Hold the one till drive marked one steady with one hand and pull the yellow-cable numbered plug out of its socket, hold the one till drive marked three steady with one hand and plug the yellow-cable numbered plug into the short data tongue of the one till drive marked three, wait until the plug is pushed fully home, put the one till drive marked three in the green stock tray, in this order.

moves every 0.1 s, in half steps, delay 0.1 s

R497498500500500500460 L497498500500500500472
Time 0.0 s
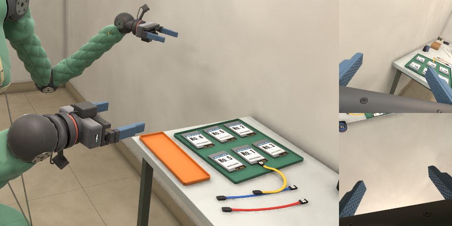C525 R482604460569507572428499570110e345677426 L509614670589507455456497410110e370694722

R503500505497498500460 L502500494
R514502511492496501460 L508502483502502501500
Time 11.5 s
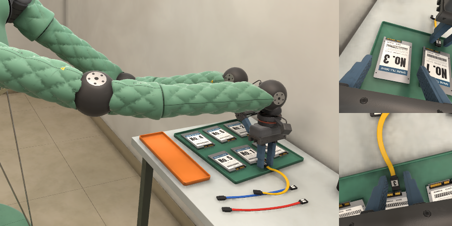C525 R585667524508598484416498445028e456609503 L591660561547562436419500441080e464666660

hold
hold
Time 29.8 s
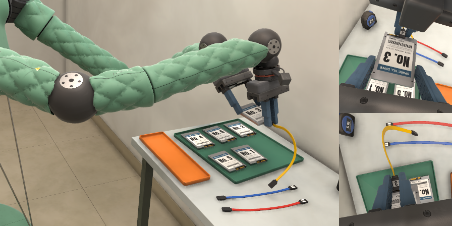C525 R579627512525596487418514445013e449599473 L567624530552562442419514442069e472657645

hold
hold
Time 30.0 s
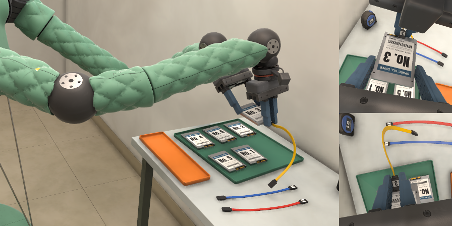C525 R579627513525596487418515445013e449600473 L567624531552562442419514442069e472657645

hold
hold
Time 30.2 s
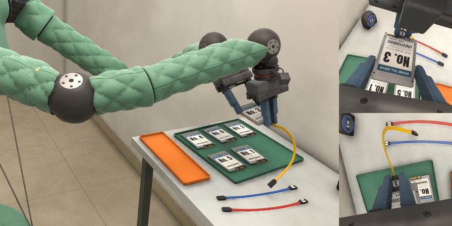C525 R579627513525596487418514445013e449599473 L567624531552562442419514442069e472657645

hold
R494494508
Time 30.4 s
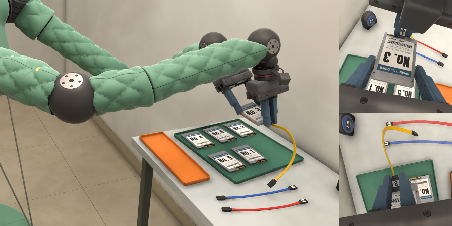C525 R579627513525596487418514445013e449599473 L567624531552562442419514442069e472657645

R496494502500498503500
R500496497499498502500
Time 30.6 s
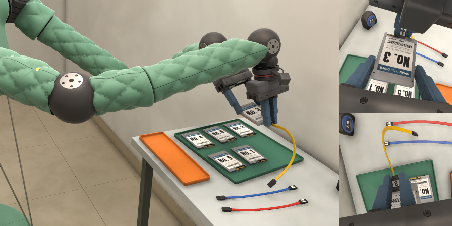C525 R579627513525596487418514445013e449599473 L567624531552562442420514442069e472657645

R502496494498500499500
R501496493498500499500
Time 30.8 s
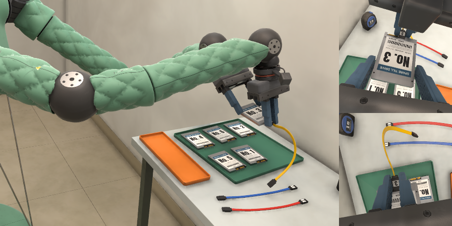C525 R579627512525596487418514445013e449599474 L568624530553562441420514442069e472657645

R501496493
R499496494
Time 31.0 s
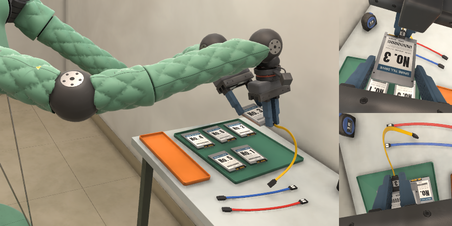C525 R580627512525596487418514445013e449599474 L568624529553561441420514442069e471657644

hold
hold
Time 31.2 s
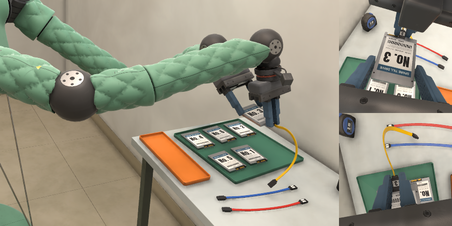C525 R580627511525596487418514444013e449598474 L568624529553561441420514442069e471657644

hold
R496496499
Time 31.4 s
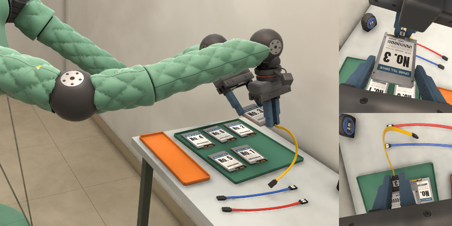C525 R580627511525596487418514444013e449598474 L568624529553561441420514442069e471657644

R494496501500500500521
hold
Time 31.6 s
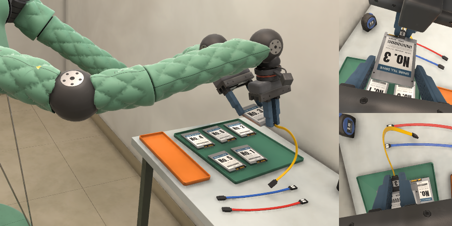C525 R580627511525596487418514444013e449598474 L568624529553561441420514442069e471657644

R497496500
hold
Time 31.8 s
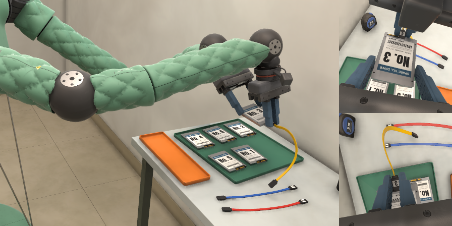C525 R580627511525596487418514444016e449599474 L568624529553561441420514442069e471657644

hold
hold
